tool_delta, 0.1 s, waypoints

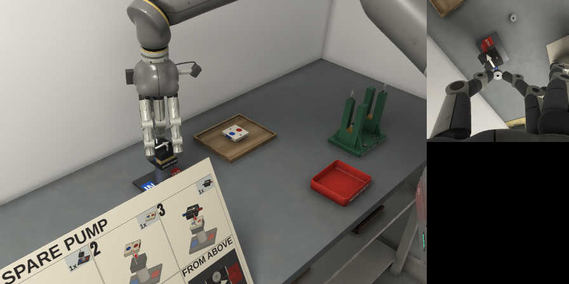R -115 608 931, -1 100 1, 22 1 -98, 17, tips 0 -21 176, 30 111 168, 0 19 177, -30 111 168. Base. Camera 803, 2 57 82, 100 -3 0

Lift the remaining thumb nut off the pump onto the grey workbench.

R497547485501500571485t500504499i500500500m500494498r500498501 B501500500
